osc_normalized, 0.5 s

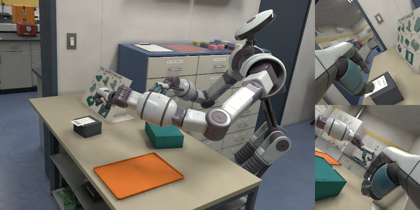R 655 46 153, 37 60 -71, 37 60 71, 20, tips 21 38 153, 30 78 154, 6 78 154. L 922 353 190, 39 -36 -85, -63 56 -53, 15, tips 21 -33 153, 23 -83 155, 9 -54 93. Base. Camera 578 1827 759, 3 -94 -33, -99 -6 9

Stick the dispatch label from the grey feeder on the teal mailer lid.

[0.000, 0.000, 0.000, 0.000, 0.000, 0.000, 0.65, 0.000, 0.000, 0.000, 0.000, 0.000, 0.000, 0.000, 0.000, 0.000, 0.365, 0.340, -0.189, -0.224, -0.272, 0.087, 0.74, 0.000, 0.000, 0.000, 0.000, 0.000, 0.000, 0.000, 0.000, 0.000, 0.000, 0.000, 0.000]
